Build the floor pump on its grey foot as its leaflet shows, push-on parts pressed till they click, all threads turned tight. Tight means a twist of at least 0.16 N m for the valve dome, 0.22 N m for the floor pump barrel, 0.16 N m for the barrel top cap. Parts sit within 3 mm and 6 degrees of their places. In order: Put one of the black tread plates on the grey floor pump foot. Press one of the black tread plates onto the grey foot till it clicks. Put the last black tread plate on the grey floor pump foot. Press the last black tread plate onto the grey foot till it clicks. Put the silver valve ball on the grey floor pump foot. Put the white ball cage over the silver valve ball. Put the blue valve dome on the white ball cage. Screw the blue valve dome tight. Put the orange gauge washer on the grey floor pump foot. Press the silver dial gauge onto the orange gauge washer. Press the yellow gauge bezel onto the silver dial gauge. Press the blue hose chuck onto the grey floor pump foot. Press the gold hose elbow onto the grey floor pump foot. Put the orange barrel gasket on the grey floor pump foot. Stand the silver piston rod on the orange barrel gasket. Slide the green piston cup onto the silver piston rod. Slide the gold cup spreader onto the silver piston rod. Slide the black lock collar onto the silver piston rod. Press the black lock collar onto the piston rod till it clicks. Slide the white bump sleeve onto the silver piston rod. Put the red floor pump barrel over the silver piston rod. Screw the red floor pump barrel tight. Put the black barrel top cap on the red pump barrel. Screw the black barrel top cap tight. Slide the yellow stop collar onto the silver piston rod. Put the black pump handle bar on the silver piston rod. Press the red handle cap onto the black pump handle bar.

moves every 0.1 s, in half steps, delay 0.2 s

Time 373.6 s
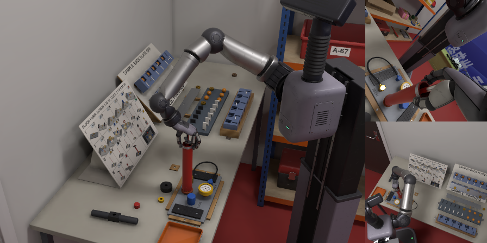C532 R505723567500600500599500486033t513515605i520561606m505561606r492534555e527638607

R500498498500636500500t502515497i499494499
R502498498500642500500t502516496i499493498m499490497
R502498498500644500500t502517496i499491498m499489497r500500498
R502498498498644500500t502518495m499489496r500500498
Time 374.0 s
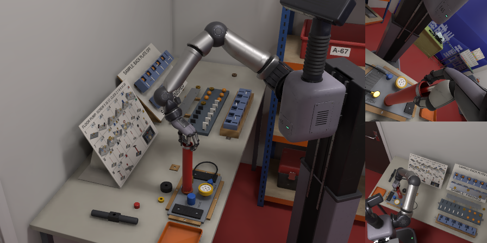C532 R504723567499600500582501442031t512517604i520561605m506562605r492534553e531635616

R500498498498644500500r500500498
R500498500498644500500r500500498
R500498500500644500500r500501498
R500498500500644500500
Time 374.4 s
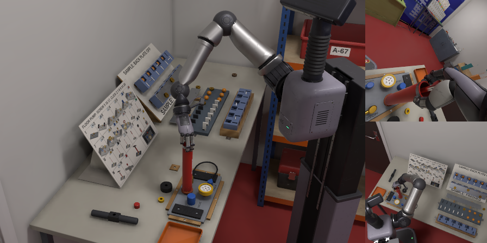C532 R505723567500600500517500401031t513517604i520560605m505561605r492534551e540628626

R500498502500644500500e516466465
R500498502502642502500m501490497r500501499
R502498504502642502500e492478425
R502498502504642502500
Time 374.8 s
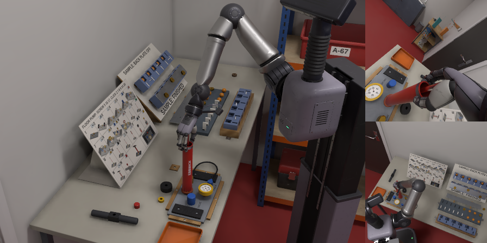C532 R505723567501600499434500425031t513517604i520560605m504560605r492535548e545622624

R502498502502642502500e484488391
R502498502502642500500
R504498502502630500500
R506498502502592500500
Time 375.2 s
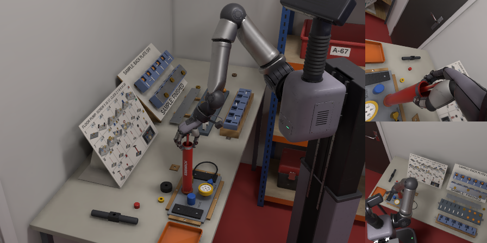C532 R504723567500600499400500494031t513517604i520560605m506561605r492536548e544618610

R506498500
hold
Rt501518496m499491497r500501499
hold
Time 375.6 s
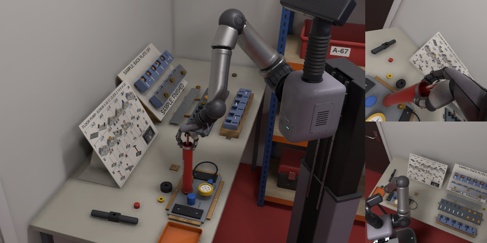C532 R504723567500600500413500549031t513517604i520560605m506560605r492536548e542619598

Rt500519495
Rt500512498i499494499m500494499
R504498500500500500500t500503500i500499500m500498500
Rt500499500i500501500m500501500
R502498500500496500500t500498500i500502500m500502500
R502498500500478500500t500497500i500503500m500503500
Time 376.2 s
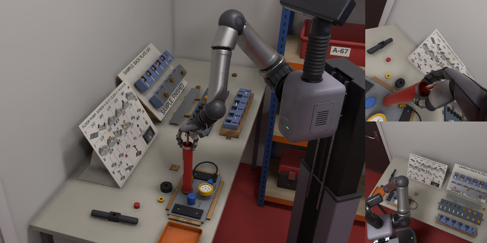C532 R504723567500600500414499552032t514516604i521561605m505561606r492537547e542619597

R502498500500442500500t500495500i500505500m500505500r500499501
R500498500500406500500t499497500r500498504
R502500500500380500500i499502500r500497505e515498597
R504500500500368498500t499500500i499501500r500498505
